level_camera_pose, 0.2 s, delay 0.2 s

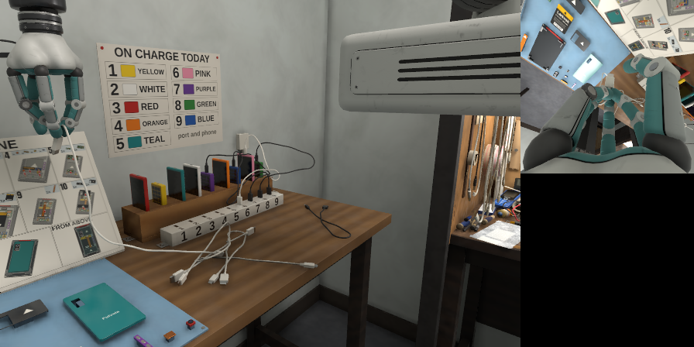R -348 57 592, -1 100 0, 78 0 62, 1, tips 0 3 140, 48 -16 147, 5 9 146, -4 12 148, -10 -1 147. Base. Camera 354, 0 23 97, 100 1 0
R413514398499600500578500562001t500500500i500500500m500500500r500500500l500500500 B500500500

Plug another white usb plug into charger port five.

R435505411500600500578500562002t500514487m490486490r505484491l514502492
